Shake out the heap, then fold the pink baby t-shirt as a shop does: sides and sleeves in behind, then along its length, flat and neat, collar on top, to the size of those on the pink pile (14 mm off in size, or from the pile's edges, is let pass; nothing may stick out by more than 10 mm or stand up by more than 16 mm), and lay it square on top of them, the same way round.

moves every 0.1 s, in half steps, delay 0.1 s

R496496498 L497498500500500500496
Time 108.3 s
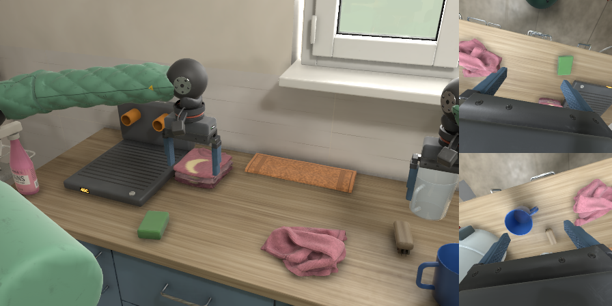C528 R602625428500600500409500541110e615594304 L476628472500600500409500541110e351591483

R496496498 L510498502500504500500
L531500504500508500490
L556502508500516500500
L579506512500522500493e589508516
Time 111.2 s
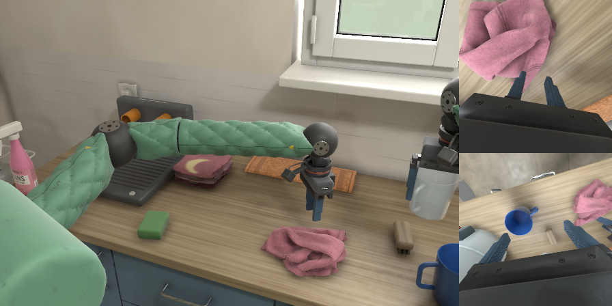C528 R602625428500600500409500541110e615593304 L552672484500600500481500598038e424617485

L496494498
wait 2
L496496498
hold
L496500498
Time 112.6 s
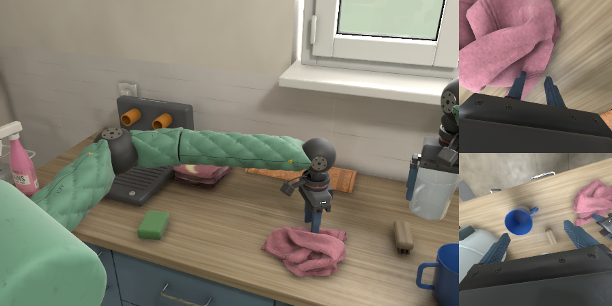C528 R602625428500600500409500541110e615593304 L551683484500600500481500598038e424623486

L499510499
hold
hold
hold
L497502500
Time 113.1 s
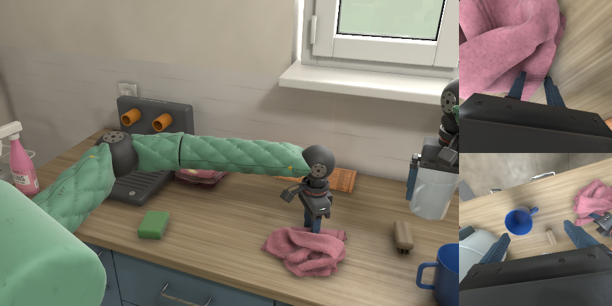C528 R602625428500600500409500541110e615593304 L551687484500600500481500598038e424625487

L497508500
hold
hold
hold
hold
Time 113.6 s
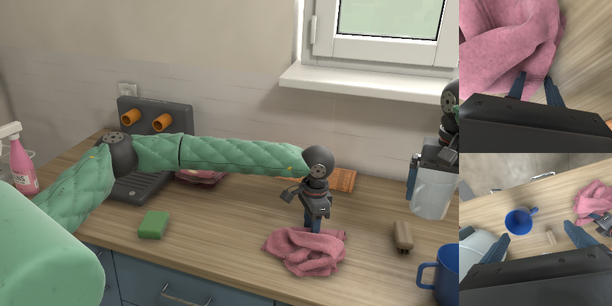C528 R602625428500600500409500541110e615593304 L551687484500600500481500598038e424625487

hold
L496504498500502500496
hold
L497502500
L497502500
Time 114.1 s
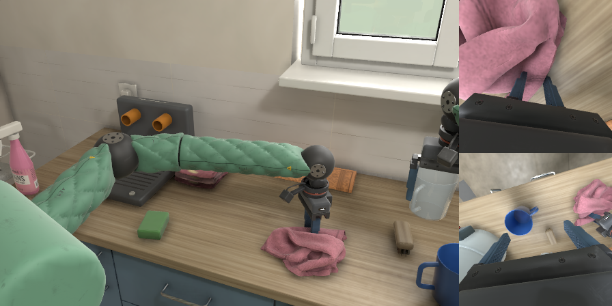C528 R602625428500600500409500541110e615593304 L551687484500600499482501598034e424626487

L497502500503500500497
hold
hold
hold
L497502500500500500492
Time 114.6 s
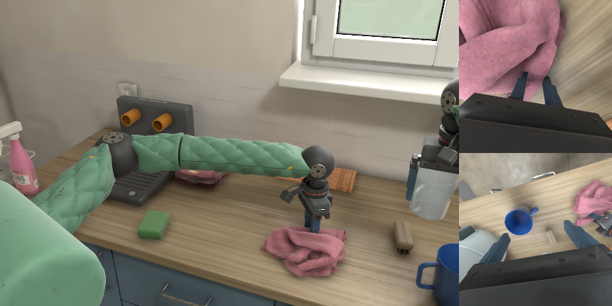C528 R602625428500600500409500541110e615593304 L551687484500600500482500598032e424626487

hold
hold
hold
L497502500501500501490
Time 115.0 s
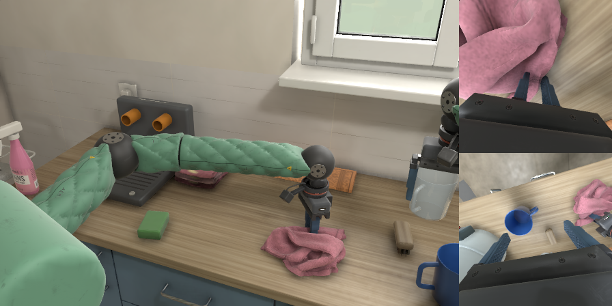C528 R602625428500600500409500541110e615593304 L551687484500600499482501598024e424626487

hold
hold
hold
L497502500501500499493
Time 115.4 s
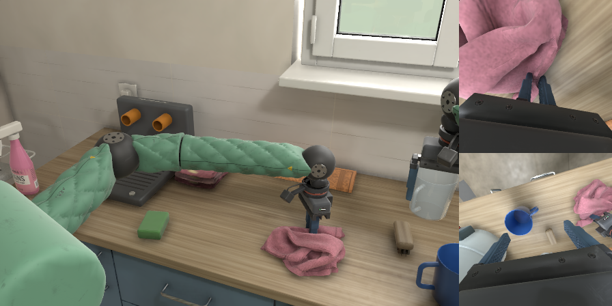C528 R602625428500600500409500541110e615593304 L551687484500600500482500598015e424625487

hold
hold
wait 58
R490502501500508500496 L496486504500492500500
R480506505500516500488 L494470508500484500500
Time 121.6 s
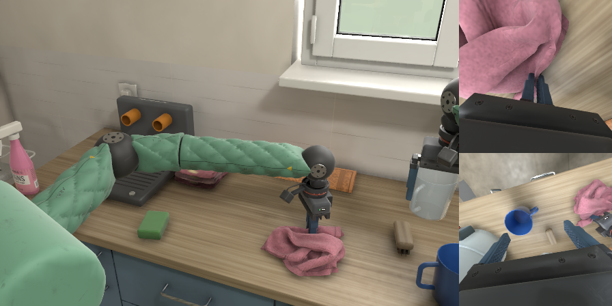C528 R602625428500600500409500541110e615593304 L551687484500600500482500598007e424625487

R471512507501524499500 L494456514500474500495
R466514510501530499496 L491452517500466500500
R464514508500530500500 L489462518500464500500
R466512510500528500496e496488525 L488476519500464500500
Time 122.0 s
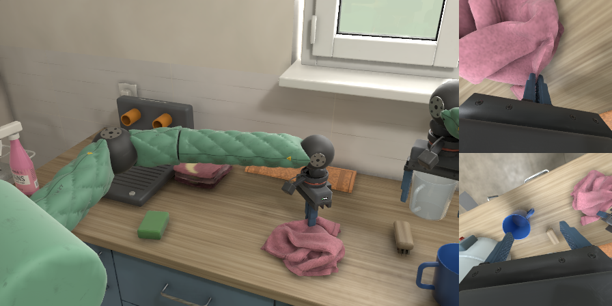C528 R597628429500600500417500556094e615593305 L551680487500600500465500594004e423621487

R467512511500526500500e495484524 L486486521500464500500
R470510509500526500496 L486488521500464500500
R470510509500526500500 L485488522501464499500
R471510507500526500496 L482486522501464499500e501492499
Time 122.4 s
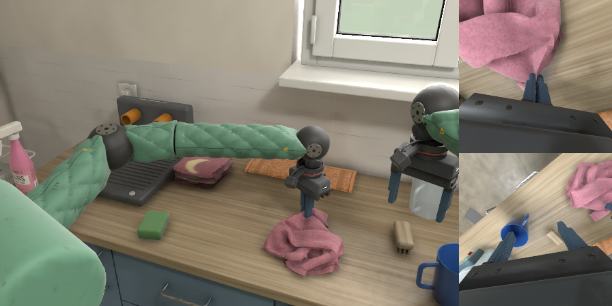C528 R591631432500600500430500571086e614590308 L548677491500600500441500581004e421619487

R471508507500526500500 L479488522500464500500e497498500
R471508507500526500497 L479490522500464500500e500500500
R471508507500526500500 L478494520500464500500e499504501
R471510507500526500496 L476492522500464500500
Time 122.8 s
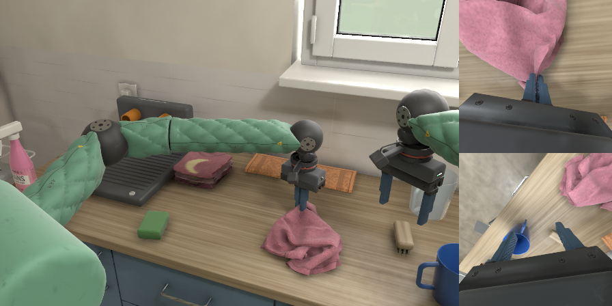C528 R585634434500600500445500584079e613588310 L545675496500600500422500563004e418617487

R470508509500526500500 L475494520500464500500
R468508510500526500496 L474494519500464500500
R468508510501526501500 L471494516500464500500
R467510509503526500496 L468494516500464500500
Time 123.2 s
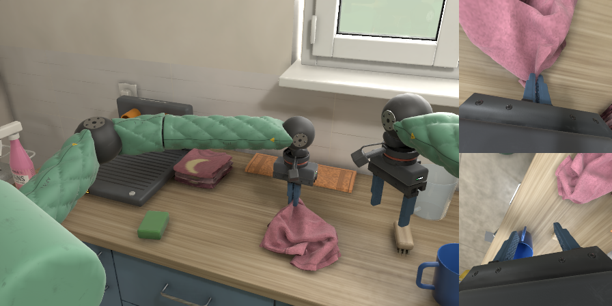C528 R579636436500600499462501593071e612586314 L540674501500600500408500540004e413616488

R466510510501526499500 L466496513500464500500
R464510511500528500495 L463498513500464500500
R464510511500528500500 L461498514500464500500
R464510511500528500496e500504535 L458498514500464500500
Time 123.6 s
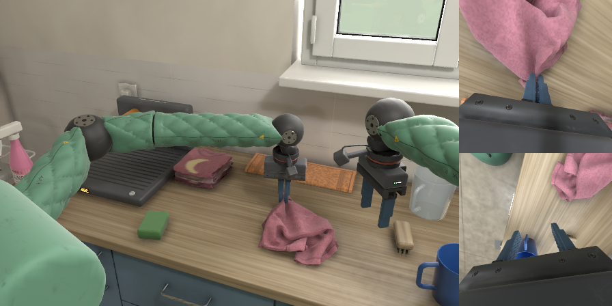C528 R573639438500600500482500598063e611584317 L533674504500600500401500514004e407615490

R463510513500528500500e498504540 L454498512500464500500
R463512513500528500496 L451498512500464500500
R461510514500530500500 L449496512499464499500e464500506
R458510514500530500496 L446496512500464500500
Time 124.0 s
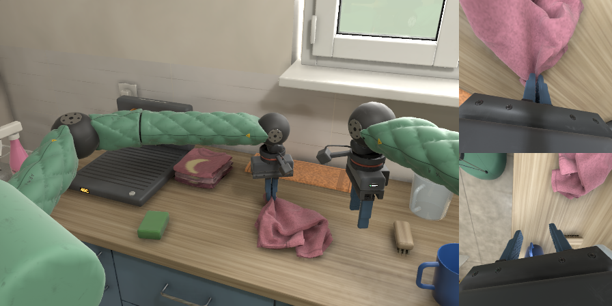C528 R565642441500600500503500600055e610583323 L524674507500600500401500487004e398614491

R460510513500528500500 L444498511500464500500
R461512514501528501496 L444500511500464500500
R460512515501528501500 L440500509500464500500
R458512514500528500500e483482543 L439500510500464500500
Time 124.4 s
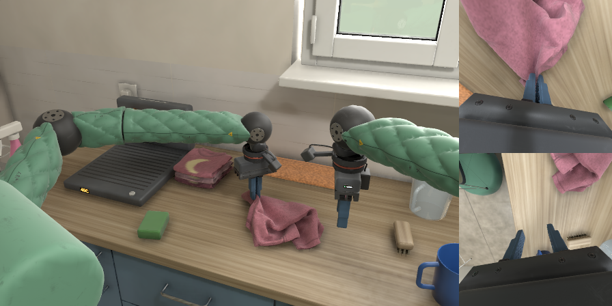C528 R557645444500600500524500597047e607579328 L513674509500600500408500462004e387612492

R464508511501522499500 L449502506500472500500
R474504507501516499500 L463500504500480500500
R487502504 L480498502500488500500
R494500500500502500497
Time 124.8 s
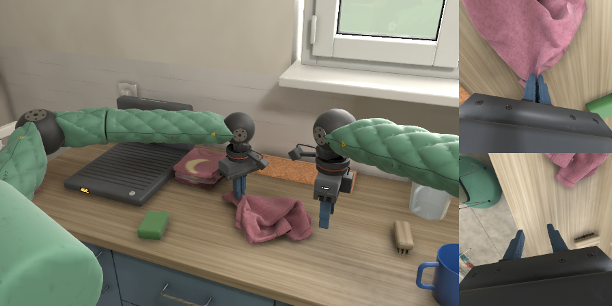C528 R550648447501600500540500592047e604576333 L503675511500600500418500443004e377611492

L497498497
hold
hold
hold
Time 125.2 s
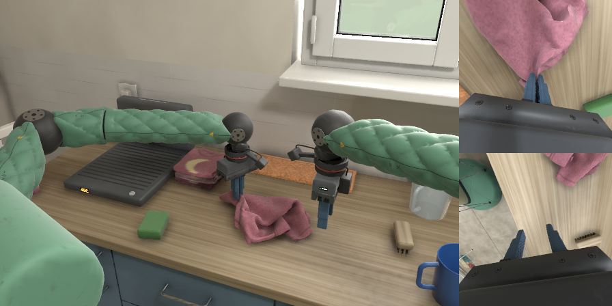C528 R550648447500600500541500591044e604576334 L502675511500600500419500441004e376611492

hold
hold
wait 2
R496494498
hold
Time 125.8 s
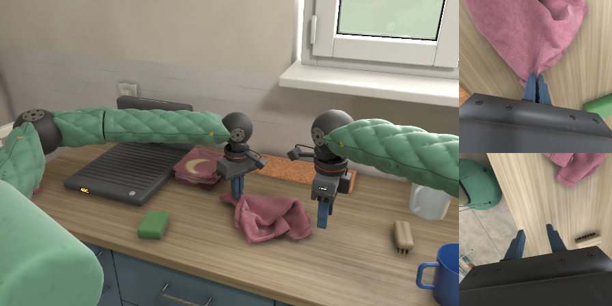C528 R550648447500600500541500591044e604576334 L502675511500600500419500442004e376611492

R496494498
hold
hold
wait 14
R484500512500494500500
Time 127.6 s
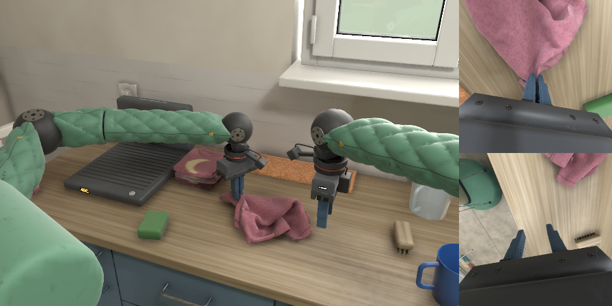C528 R550648447500600500541500591044e604575334 L502675511500600500419500442004e376611492

R469506531500486500500
R454514551500478500500e477496581
R445520561500472500497e471496592
R442526561500470500500e472506594
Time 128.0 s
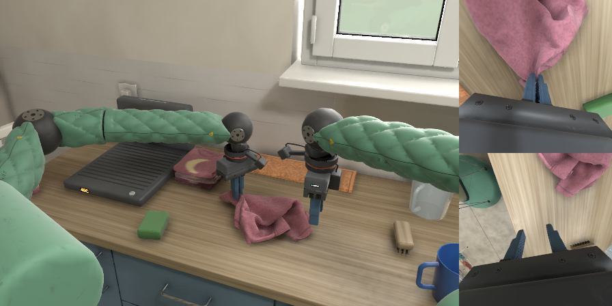C528 R545650453500600500532500595044e602574342 L502675511500600500419500442004e376611492

R448530556500470500500e475514588
R454534553500468500500
R458536549501468501497
R463538545501468501500
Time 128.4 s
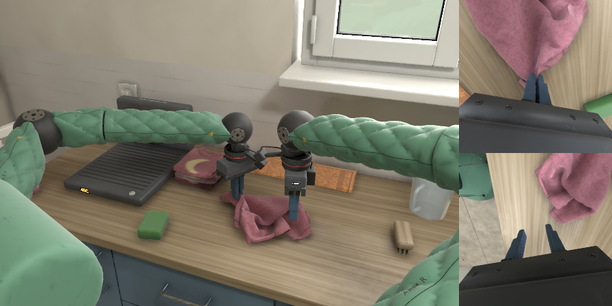C528 R534656466501600499510501599041e596575359 L502675511500600500419500442004e377611492

R469542543503470500500
R472548540501468499500e483534567
R477552534500470500500e483534562
R483544526500476500500
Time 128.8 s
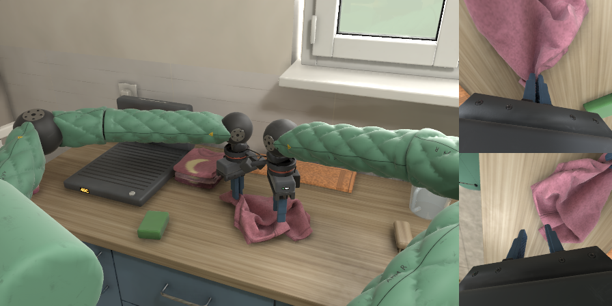C528 R527666476500600500487500599038e593581371 L502675511500600500419500442004e376611492

R489534515500482500500
R495516507503490500500
R499504501503496500500 L499496499
R499496499
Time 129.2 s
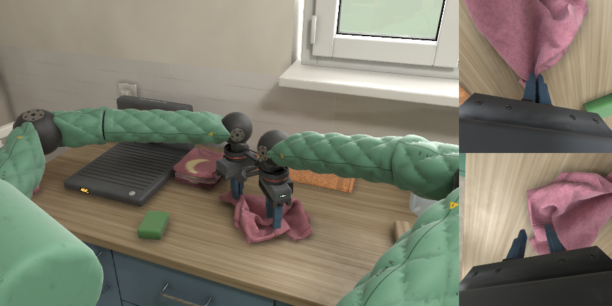C528 R525674480500600500473500596038e591585377 L502675511500600500419500442004e376611492

hold
R499498499
R497506497500502500500
R495514494
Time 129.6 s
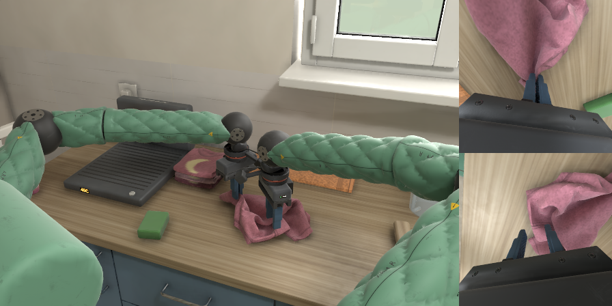C528 R525674480500600500473500596038e592585377 L502675511500600500419500442004e376611492

R493526493500504500500
R493534493500506500500
R495540494e496522525
R494538497
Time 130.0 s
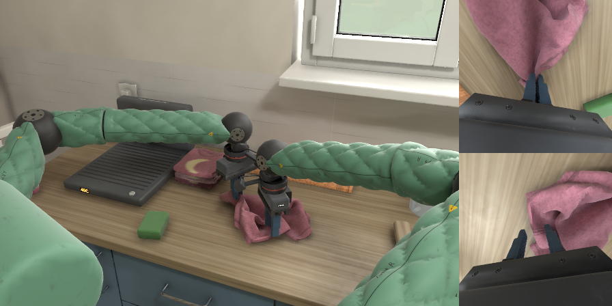C528 R524681479500600500476500597038e592587378 L502675511500600500419500442004e376611492

R496532498
R497522497
R497510497
hold
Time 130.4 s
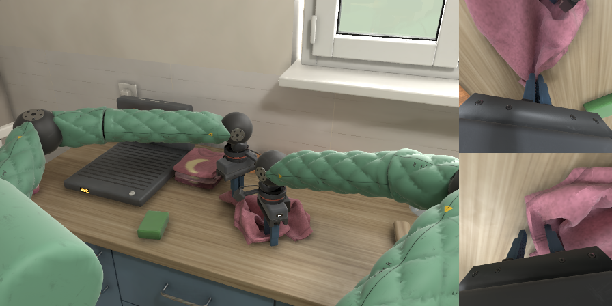C528 R524687479500600500476500597038e592589380 L502675512500600500419500442004e376611492

hold
hold
R499500499500500500495
hold
hold
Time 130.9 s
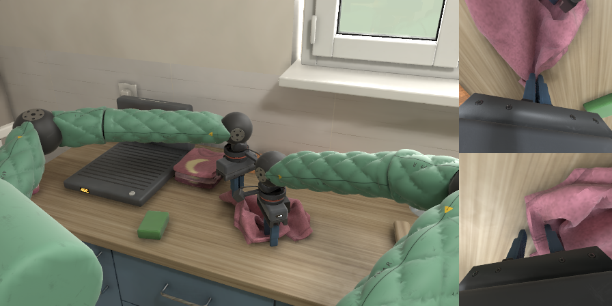C528 R524687479500600501476499597037e592589380 L502675511500600500419500442004e376611492

hold
R499500499499500499494
hold
hold
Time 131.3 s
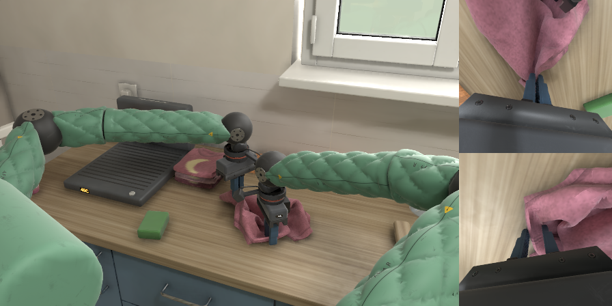C528 R523687479500600501476499597027e592589380 L502675511500600500419500442004e376611492

R500500497499500501494
hold
hold
hold
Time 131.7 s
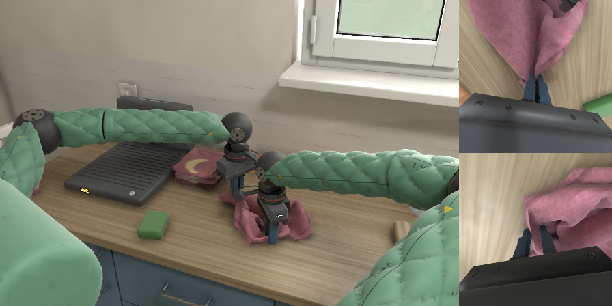C528 R524687479500600500477500597021e592590380 L502675511500600500419500442004e376611492

R499500499500500500493
hold
hold
hold
R500500497499500499495
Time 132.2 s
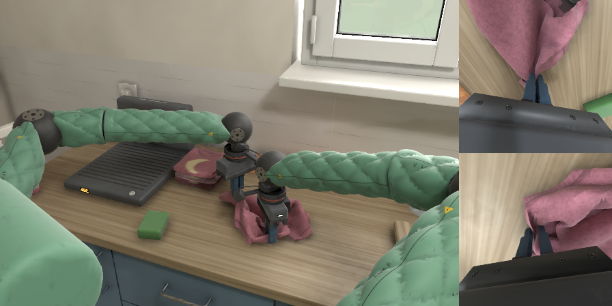C528 R523687479500600500477500597014e592590380 L502675511500600500419500442004e376611492

hold
hold
hold
R499500499500500500497
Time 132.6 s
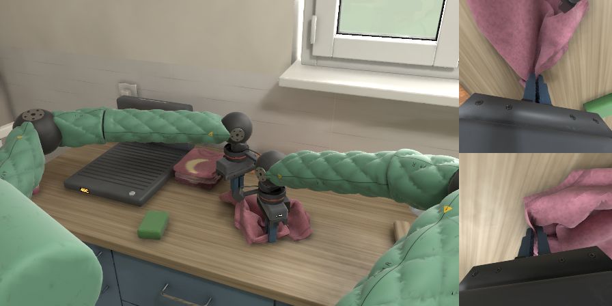C528 R524687479500600500477500597009e592590380 L502675511500600500419500442004e376611492

hold
hold
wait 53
R506482497500504500500 L499490499500496500500
R514462498500510500500 L499480496500492500500
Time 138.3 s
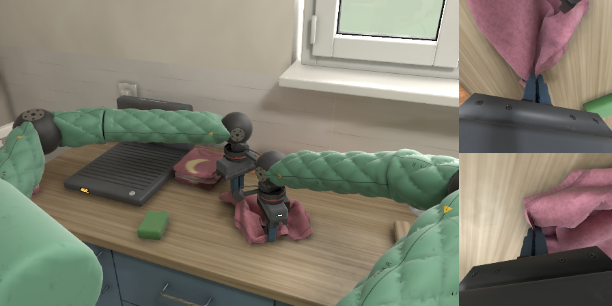C528 R524687479500600500477500597003e592590381 L502675511500600500419500441004e376611492

R524436500500518500500e499480484 L497466494500486500500
R530422500500522500500e496474481 L497454494500482500500e512482495
R532410503501524499500e498474480 L499446496500482500500e513478493
R534414504500524500500e496478484 L500444494500482500500
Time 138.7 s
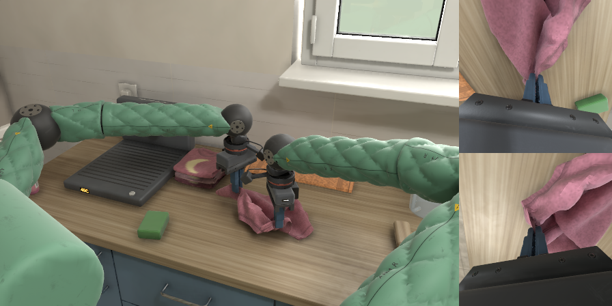C528 R529674479500600500490500599003e592584375 L502668511500600500426500433004e376608491

R538416509500526500500 L502440496500480500500
R541418512499528499500 L502438496500478500500
R543418514499528499500 L502432496500478500500
R545418516500528500500e490480498 L502426496500478500500
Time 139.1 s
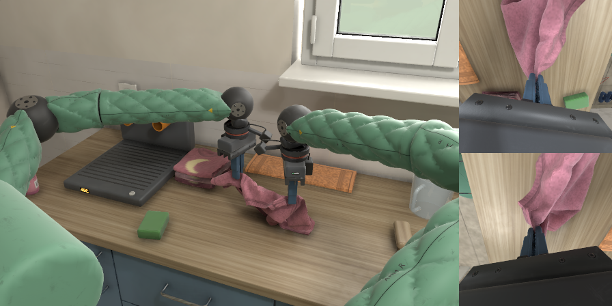C528 R538656481500600500510500600003e592578369 L502656510500600500436500423004e377601489

R545420516501528499500e487480501 L503422494500478500500
R540418514501528499500e486480505 L503420494500478500500
R532418511500526500500e483482508 L500418494500478500500
R522414509500524500500e480480511 L500416497500480500500
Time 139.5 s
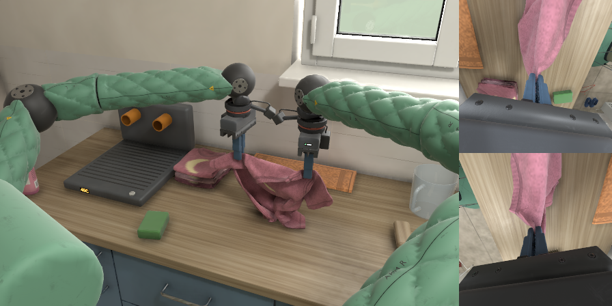C528 R547640485500600500530500595003e591572366 L503639509500600500450500414004e378593487

R515414508499516499500e478482512 L500416497500488500500
R511412506e478482515 L500414497500494500500
R508412503501504499500e478482515 L500410497
R507408502e478480515 L500408497500498500500
